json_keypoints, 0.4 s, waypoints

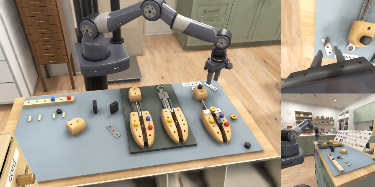R 494 498 51, 0 0 -100, 28 -96 0, 40. Base. Camera 1285 -153 766, -72 25 -64, 32 95 1
{"arm": {"points": [494.1, 498.8, 171.4, 485.3, 527.5, 51.4, 502.5, 469.5, 51.5]}, "base": [0.0, 0.0, 0.000]}

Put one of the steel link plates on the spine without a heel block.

{"arm": {"points": [494.1, 498.9, 141.3, 485.3, 527.9, 21.4, 502.5, 469.9, 21.3]}, "base": [0.0, 0.1, 0.000]}
